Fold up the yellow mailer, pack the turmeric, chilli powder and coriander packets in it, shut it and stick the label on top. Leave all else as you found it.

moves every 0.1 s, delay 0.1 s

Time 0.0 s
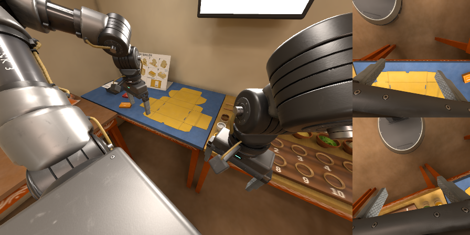C542 R535584282500600500424500565110e589499255 L457585356500600500424500565110e406493325 E541542

hold
R500497500 L500497500
R500491500e500492500 L500491500e500492500
R500483499e500483500 L500483499e500483500
R500477499e500477500 L500476499e500477500
R500472499e500474498 L500472499e500475497
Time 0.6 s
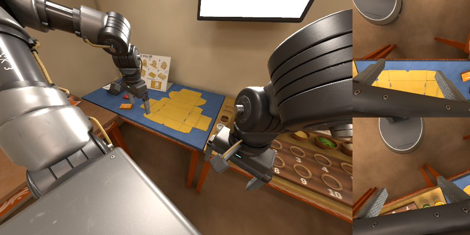C542 R535583282500600500424500565110e589499254 L457584356500600500424500565110e406493325 E541542

R500474500e500476498 L500474500e500476498
R500478500e500478500 L500477500e501478499
R500480500e500479501 L500479500e500479501
R500479500e500479501 L501479500e500479501
R500479500e500479500 L500479500e500479501
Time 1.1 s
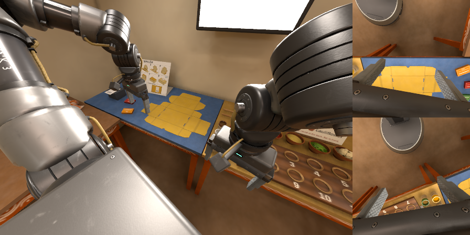C542 R535582282500600500424500565110e589499254 L457583356500600500424500565110e406493324 E541542

R500483500e500481502 L500483500e500480502
R500490500e500487503 L500490500e500486503
hold
hold
hold
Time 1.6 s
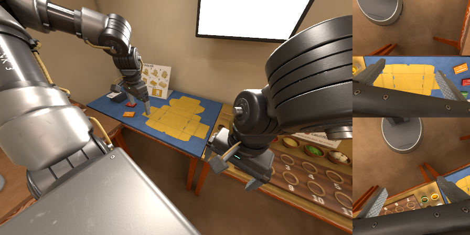C542 R535585282500600500424500565110e589499255 L457585356500600500424500565110e406493326 E541542

hold
hold
R514507500502516501460 L500499499500500500460
R528515502504532502460 L500500500500500500460
R536519503506539503460e533509486 L501500500500500500460
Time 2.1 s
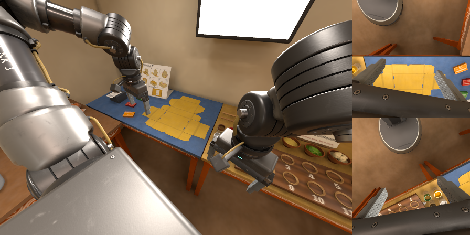C542 R539586283499600502434498575110e592500255 L457585356500600500424500565102e407493325 E541542

R538519503506540503460e529505483 L502499500500500500460
R536518502506540503460e528508485 L501499499500500500460
R535518502505540503460 L499499499500500500460
R535518503505540503460 L499500500500500500460
R537519504505540503460 L500500500500500500463
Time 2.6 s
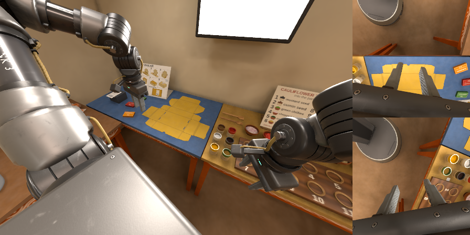C542 R557596284499599512500488599048e607506248 L457584356500600500424500565030e406493325 E541542

R537519503505540504460 L501500500
R537519502505540504500
R536518502505540504500
R536518502505539503500e518515488
R537519502505540503500e517515488
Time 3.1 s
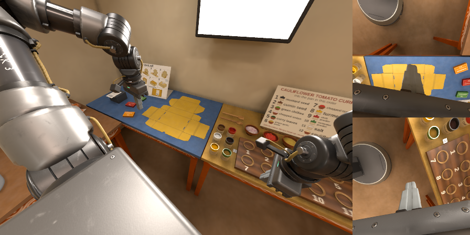C542 R575606286503598520566483573000e620516242 L457584356500600500424500565000e406493325 E541542

R537519502506539504500e516516488
R537519502506539504500
R538519502506540504500
R538519502506540503500
R538518502507539503500
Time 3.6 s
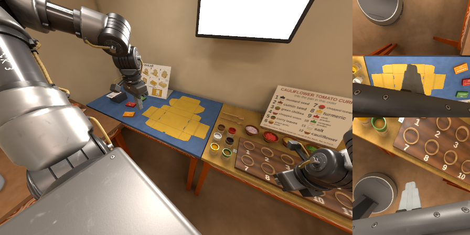C542 R595616287512596524598485510000e629525236 L457584356500600500424500565000e406493325 E541542

R538519501507539502500e509511492
R538519501507539502500e504505496
R539519501508540502500e504507497
R537518501508537502500e506513496
R523512500505523501500e504511498
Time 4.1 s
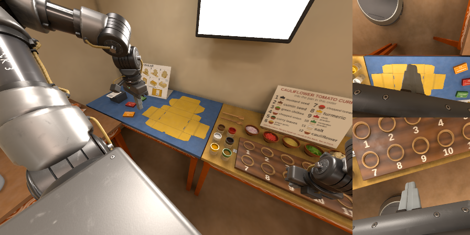C542 R615626288525594523581493443000e633532233 L457585356500600500424500565000e406493325 E541542

R509504500502509500500e501505500
Re500499500
R499499500500500500500
hold
hold
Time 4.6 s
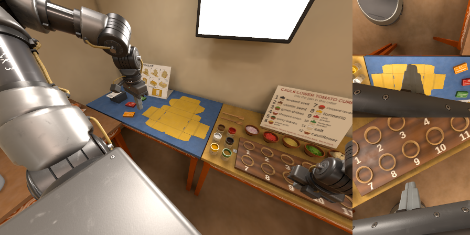C542 R619628288527594522572495431000e634534232 L457585356500600500424500565000e406493325 E541542

L500501500500501500500
L498502500500502498500
L495505501499503496500
L494507501499504495500
L494510501499505493500
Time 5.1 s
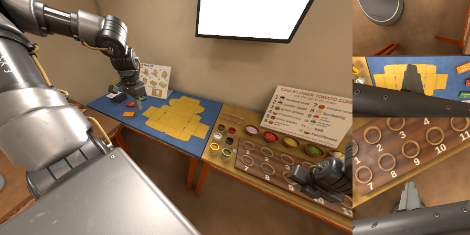C542 R619628288527594522573495431000e634534232 L456586356504600499426504568000e403495325 E541542

L495513500499507491500
L497516499499510490500
L500519499499512489500
L504522498499514488500e475541504
L510525497500516486500e477548506
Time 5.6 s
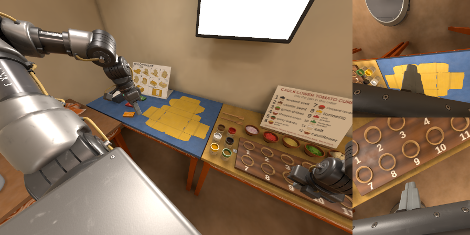C542 R619628288527594522573495431000e634534232 L455594356521598495440517579000e391509325 E541542

L517528495501519485500e481554509
L525529493502522484500e488556513
L533528490503525484500e495557517
L541526488504528483500e503558521
L548524486506530483500e514557525
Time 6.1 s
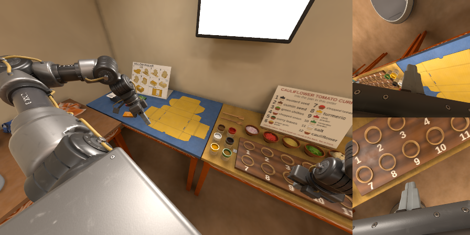C542 R619628288527594522573495431000e634534232 L467608352543589485481525595000e383536331 E541542

L555520483508532483500e523554528
L559516480510534483500e532546531
L561511478512536483500e541536533
L562506475514537483500e548529533
L561502472516538484500e555521533
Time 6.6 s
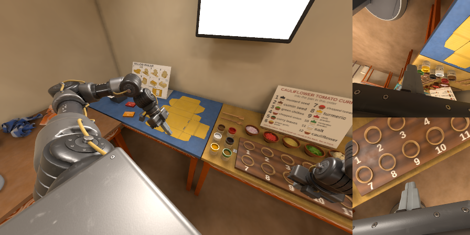C542 R619628288527594522573495431000e634534232 L496617343554578468544506589000e396562346 E541542

L558499471518539485500e559511531
L552497472519538487500e562502528
L546496473520538488500e562493524
L540495475521536489500e561484520
L535495477521535491500e558477515
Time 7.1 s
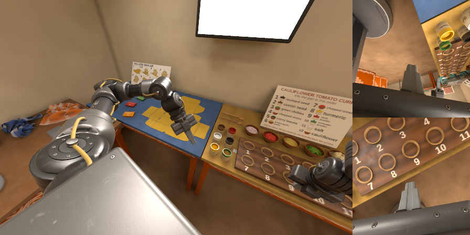C542 R619628288527594522573495431000e634534232 L525616327545579458589464529000e433565363 E541542

L529496480520533493500e553473509
L523496484520531494500e550470507
L519496488519529495500e545470503
L515497492517525497500e539470500
L512497495516522498500e535469497
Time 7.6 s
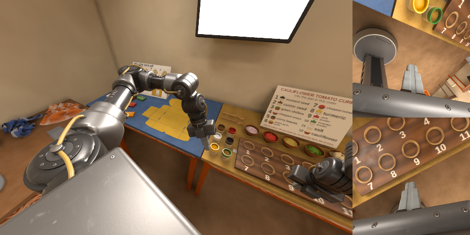C542 R619628288527594522573495431000e634534232 L537614320532588466584457467000e458550366 E541542

L509498498514519498500e527473496
L507498499512516499500e522477496
L504498500509512500500e517483496
L503498501507508500500e513487496
L502499501504505500500
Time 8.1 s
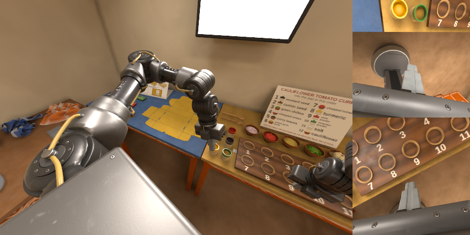C542 R619628288527594522573495431000e634534232 L540614320526593475571464440000e468540364 E541542

hold
hold
hold
E493502
E471509
E439518
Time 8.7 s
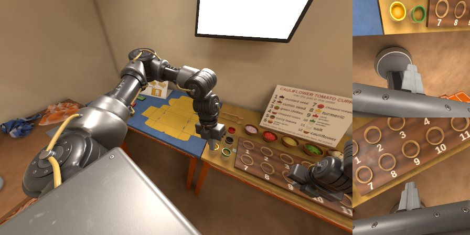C542 R618628290527594522574495432000e634534234 L539613320525594477570466438000e468538363 E540542

E407528
E385535
E382536
E397531
E428522
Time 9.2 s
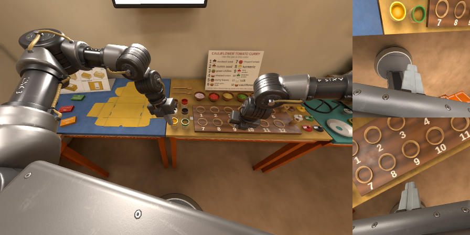C551 R571624341512594532597495477000e612530300 L488610329533594493592466480000e404535331 E511551

hold
hold
hold
hold
hold
hold
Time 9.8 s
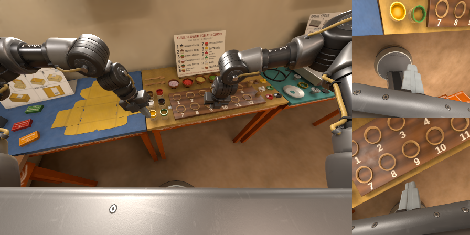C554 R548623353506594534600495496000e597529321 L469608326534594499594466498000e386533312 E500554

hold
B500500502
B500500509
B500500518
B500500528
R498499500 L498500499 B500500536
B500500544
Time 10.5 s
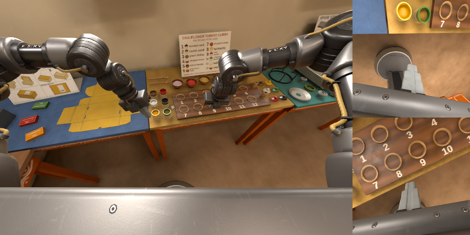C554 R548623353506594534600495496000e596529321 L469608326534594499594466498000e386533312 E500554

B500500550
R499500500 L499500500 B500500558
B500500564
B500500570
B500500575
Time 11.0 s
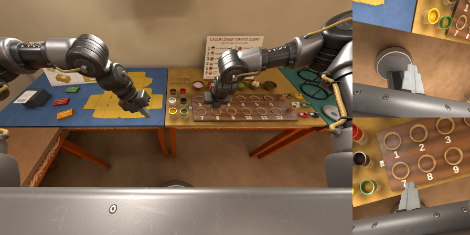C554 R548623354506594534600495496000e596529321 L468608326534594499594466498000e386533312 E500554

B500500579
R499499499500499500500 B500500582
B500500582
B500500582
R500500500 L500499499 B500500583
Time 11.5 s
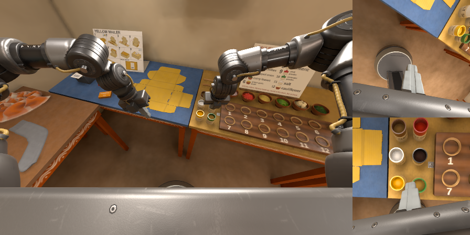C554 R548623353506594534600495497000e596529321 L468608326534594499594466498000e386534312 E500554

B500500582
B500500580
B500500576
B500500573
B500500567
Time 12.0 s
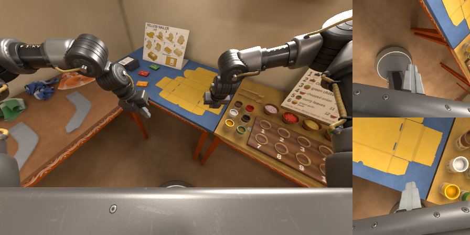C554 R548623354506594534600495497000e596529321 L468608326534594499594466498000e386533312 E500554

R501500499 B500500561
L501500500 B500500555
B500500547
R501500500 B500500540
R502500500 B500500532
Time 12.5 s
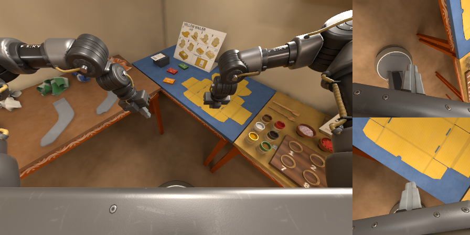C554 R548623353506594534600495497000e597529321 L468608326534594499594466498000e386533312 E500554

L501500500 B500500523
R501500500500501500500 B500500513
R502500499 L502500500
B505500501
B514500500
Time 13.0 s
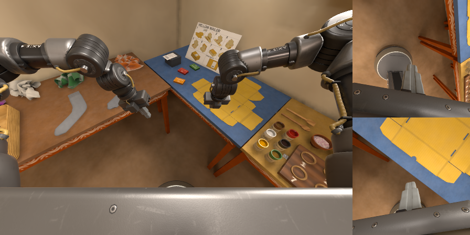C554 R548623353506594534600495496000e597529321 L469608326534594499594466498000e386534312 E500554

B524500499
B533500499
B542500500
R500501502 B549500500
B556500499
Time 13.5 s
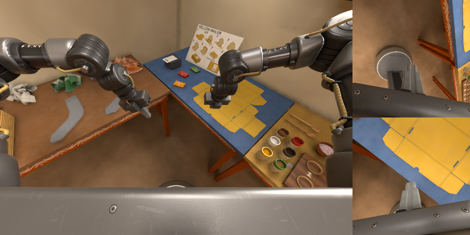C554 R548623353506594534600495496000e597529321 L469608326534594499594466498000e386534313 E500554

B561500499
B565500500
B569500500
B570500500
B570500500
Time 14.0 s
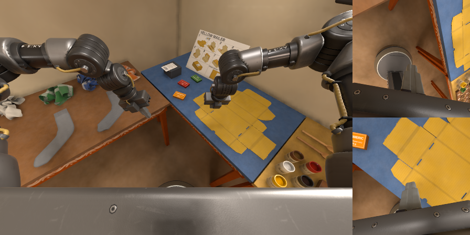C554 R548623353506594534600495496000e597529321 L469608326534594499594466498000e386534312 E500554

B569500500
B566500500
B563500500
B557500500
B550500500
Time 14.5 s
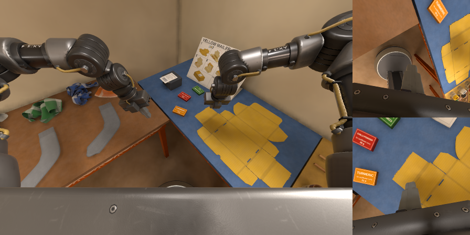C554 R548623353506594534600495496000e597529321 L469608326534594499594466498000e386533312 E500554

B544500500
B535500500
B527500500
B517500500
hold
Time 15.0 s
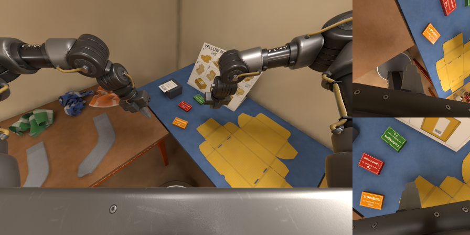C554 R548623353506594534600495496000e597529320 L469609326534594499594466498000e386533312 E500554

B501500495
B500500486
B500500475
L502500502 B500500465
R502501501 B500500455
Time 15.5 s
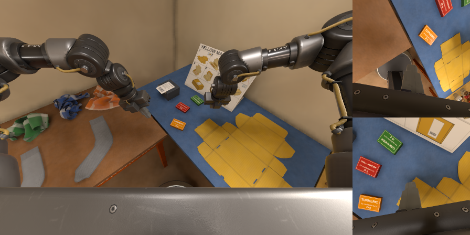C554 R549623354506594534600495496000e597529321 L469608326534594499594466498000e387534313 E500554

B500500446
B500500438
R501499499 L501500499 B500500432
B499500427
B500500422
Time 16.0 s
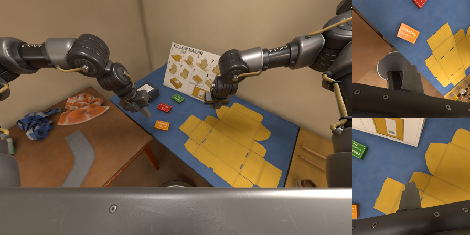C554 R549623353506594534600495496000e597529321 L469608326534594499594466498000e387533313 E500554

R501500499 B500500419
L501499499 B500500420
B500500419
B500500421
B500500426
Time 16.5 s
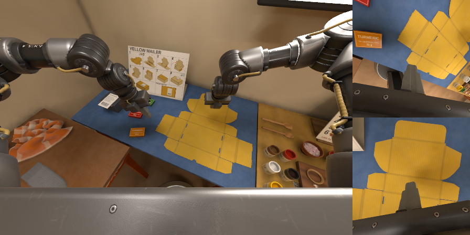C554 R549623353506594534600495496000e597529321 L469608326534594499594466498000e387533313 E500554

B500500429
B500500436
B500500444
B500500452
B500500462
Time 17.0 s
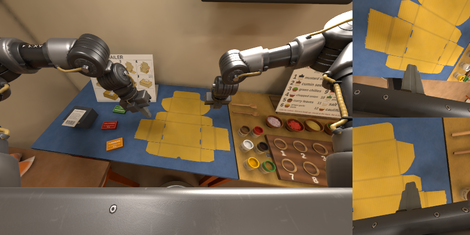C554 R549623353506594534600495496000e597529321 L469608326534594499594466498000e386533312 E500554

R498500500 L498500500 B500500471
B500500482
hold
R498499501 L499500499
hold
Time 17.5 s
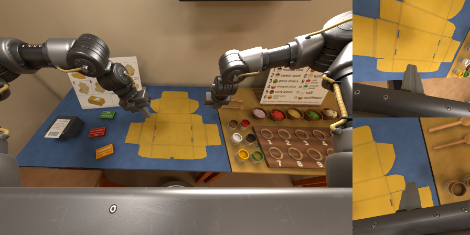C554 R548623353506594534600495496000e596529321 L469608326534594499594466498000e386533312 E500554

hold
hold
hold
R499518500 L512520505
R498536500 L523541510
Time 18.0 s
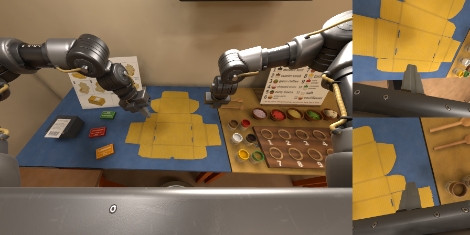C554 R548623353506594534600495496000e596529321 L469608326534594499594466498000e386534312 E500554

R497548501 L530554512
R498547502 L531553514
R498546500 L530552512
R498542499e495531503 L530551511501499500500e534536512
R498526499e496517501 L530551511e536534510
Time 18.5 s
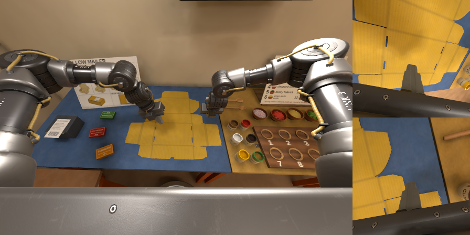C554 R547647354506594533600495496000e593549324 L484635332534594498594466498000e404555322 E500554

R499509500 L528549511e533533506
L518538507e521526502
R500500499500499500500 L507523503
R500499499 L501514501
L499513499
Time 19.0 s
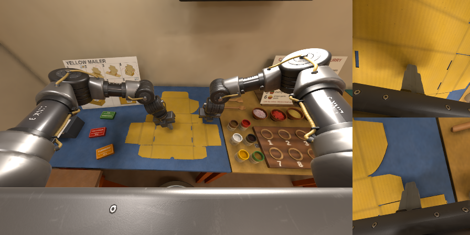C554 R546651354506594534600495496000e592550324 L493653336534594499594466498000e414565323 E500554

L499511499
hold
hold
hold
hold
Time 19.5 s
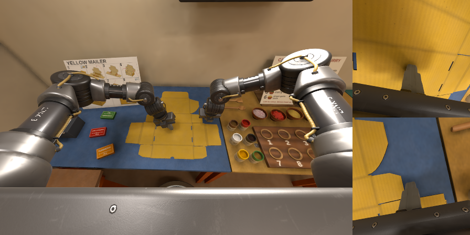C554 R547651354506594534600495497000e592551325 L493654337535594500594465498000e414566324 E500554

hold
hold
R500501502
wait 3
R498507501
R495512501 L499509499
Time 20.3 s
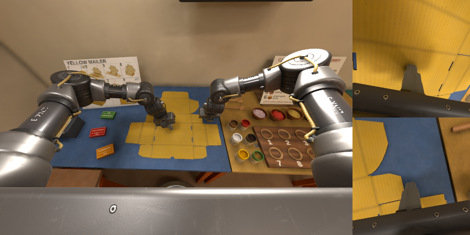C554 R547651354506594534600495497000e592551325 L493654337535594500594465498000e414566324 E500554

R493510501
R492504502
R494498501
R498495501
R498493501500500501500
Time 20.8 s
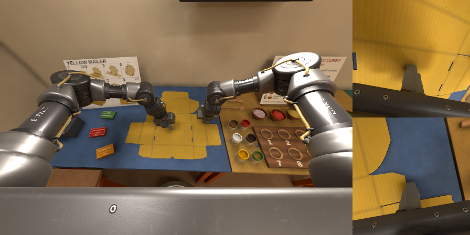C554 R544654354506594534600495496000e589553326 L493654336535594500594465498000e414566324 E500554

R497492501
R496489501
R495487501
R493485501
R490485501
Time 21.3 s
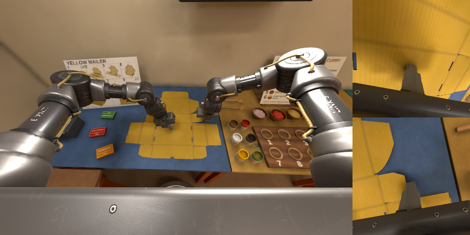C554 R543649354506594534600495496000e589550326 L493654336534594500594466498000e414566324 E500554

R487485501
R485486501
R481489501
R478492501
R476496501
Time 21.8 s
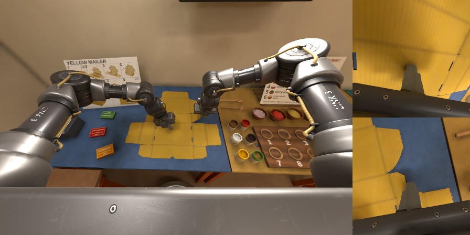C554 R538641355506594534600495496000e585545327 L493654337534594500594466498000e414566324 E500554

R476501502
R477501502
R477501502e476500503
R476506502e473503503
R474513502
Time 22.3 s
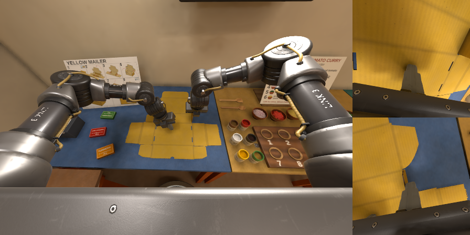C554 R526640355506594534600495496000e574544328 L493654337535594500594465498000e414566324 E500554

R476520501
R480523501
R486524501
R491522501
R496514501
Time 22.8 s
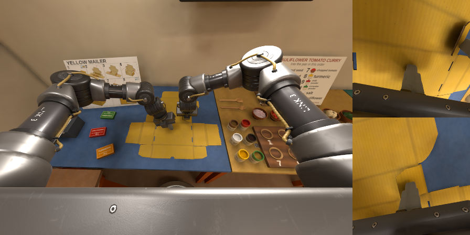C554 R515649355506594534600495496000e562552329 L493654336535594500594465498000e414566324 E500554

R498507501
hold
hold
R504484501
R509465500
